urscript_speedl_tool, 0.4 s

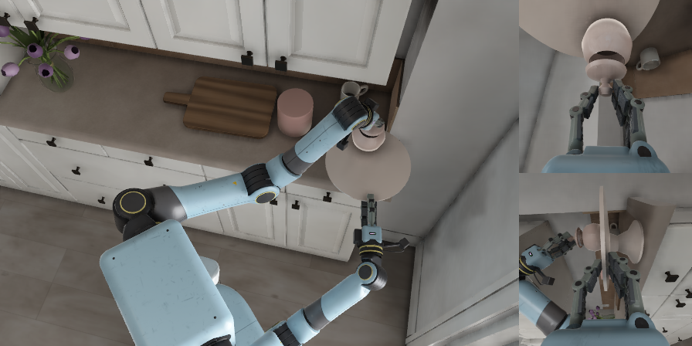R 260 1276 564, 9 0 100, 0 100 0, 11. L 274 1145 758, 44 78 45, -71 -2 71, 24. Camera 2261, -4 89 46, 100 5 0

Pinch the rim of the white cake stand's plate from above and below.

speedl(in_tool([0.000, 0.000, 0.000, 0.00, 0.00, 0.00]), a=5) # right
rq_move(255) # right
speedl(in_tool([0.016, 0.000, 0.017, 0.00, 0.00, 0.00]), a=5) # left
rq_move(208) # left
